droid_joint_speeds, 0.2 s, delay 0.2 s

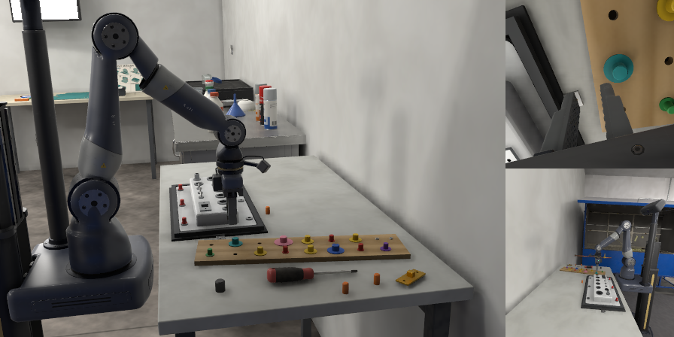R joints -6 17 110 1 53 7, 383 37 69, -1 1 -100, -2 -100 -1, 24. Torso joints 461. Base. Camera 237 -1196 531, 16 95 -26, 99 -17 -3

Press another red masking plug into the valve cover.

[0.42, 0.40, -0.55, 0.03, 0.17, -0.43, 0.78, 0.000, 0.000, 0.000, 0.00]
